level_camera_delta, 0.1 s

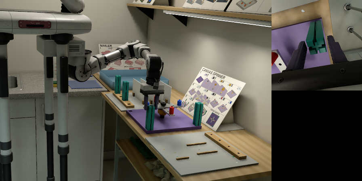R 107 506 1521, 0 100 0, -94 0 -35, 44. Base. Camera 644, 2 27 96, 100 -6 0

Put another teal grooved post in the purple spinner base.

R493460521500500500500 B500500500
